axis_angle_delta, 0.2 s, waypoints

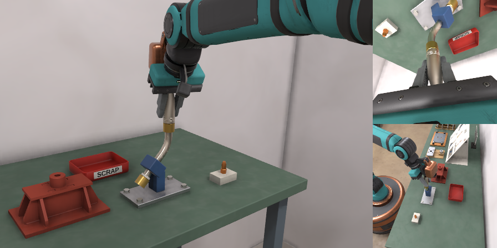R 641 -113 996, 47 -9 -88, 19 98 0, 26. Camera -84 340 1222, 78 -55 -29, -56 -82 3

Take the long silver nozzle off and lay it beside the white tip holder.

position: 0.0 0.0 3.0; rotation: -0.27 -0.96 0.02 0.4; gripper: 0.0
